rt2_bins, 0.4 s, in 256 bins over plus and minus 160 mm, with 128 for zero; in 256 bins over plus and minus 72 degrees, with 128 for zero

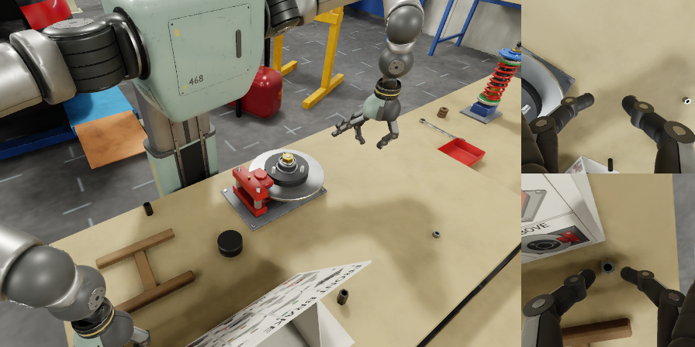R 364 -431 40, 7 -3 -100, -33 -94 0, 28, tips 0 -24 145, 23 101 131, 0 22 146, -23 100 131. L 377 342 194, 0 2 -100, 92 40 1, 31, tips 0 25 145, 23 -102 129, 0 -23 147, -23 -103 129. Base. Camera 686 -373 707, -54 50 -67, 67 74 1

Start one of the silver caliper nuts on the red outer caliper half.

0 128 128 113 128 128 129 202 128 130 128 128 128 128 128 127 128 128 128 128 128 128 128 128 128 128 192 128 128 128 128 128 128 128 128 128 128 128 128 128 128 128
